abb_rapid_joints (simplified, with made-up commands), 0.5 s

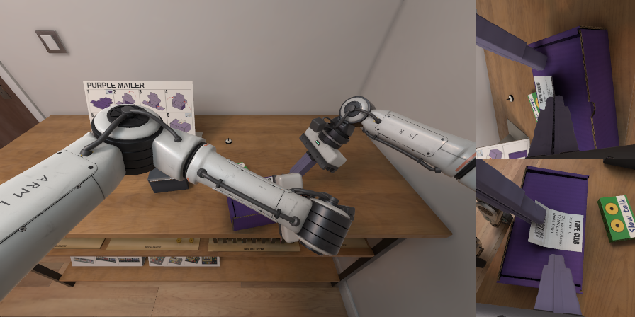R joints 77 33 -80 71 -72 80 -73, 530 -105 91, -14 48 -86, 96 29 1, 0. L joints 88 -7 -106 100 46 -100 34, 470 -52 102, 70 17 -69, -66 -19 -72, 0. Torso joints 391. Base. Head 6 43. Camera 152 8 526, 73 7 -68, 10 -99 0
T_ROB_R: MoveAbsJ [77.2,33.0,-79.5,70.6,-72.3,79.6,-73.2], v10, fine, tool0;
T_ROB_R: g_MoveTo 0.0;
T_ROB_L: MoveAbsJ [88.2,-6.5,-105.9,99.8,46.2,-100.1,34.0], v10, fine, tool0;
T_ROB_L: g_MoveTo 0.3;
Set_torso [391.4];
Set_base [0.0,0.0,0.0];
Set_head [5.8,42.9];

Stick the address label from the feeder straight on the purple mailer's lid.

T_ROB_R: MoveAbsJ [77.1,32.8,-79.9,70.5,-72.8,79.4,-73.1], v10, fine, tool0;
T_ROB_L: MoveAbsJ [88.8,-6.2,-105.1,99.8,46.7,-100.2,33.2], v20, fine, tool0;
T_ROB_L: g_MoveTo 0.0;
Set_base [0.1,-0.1,0.0];
